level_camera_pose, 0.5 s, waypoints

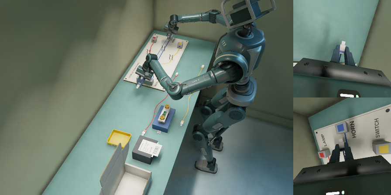R 189 1217 1888, -11 92 39, 90 25 -34, 15. L -49 1209 1278, -40 89 -20, -89 -33 32, 16. Base. Camera 2106, 0 72 69, 100 0 0
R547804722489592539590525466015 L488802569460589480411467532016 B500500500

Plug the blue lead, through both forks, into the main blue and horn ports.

R547816722496593537592518465000 L487809569465591476409474534000
